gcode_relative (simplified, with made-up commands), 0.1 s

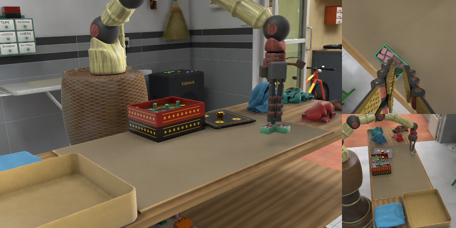R 803 -113 106, -1 0 -100, -47 88 0, 13. Base. Camera 1042 -1245 398, -47 85 -24, 88 47 -4

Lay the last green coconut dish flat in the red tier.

G91 G1 X-3.2 Y0.1 Z7.3 A0.0 B0.1 C2.7 S0.0
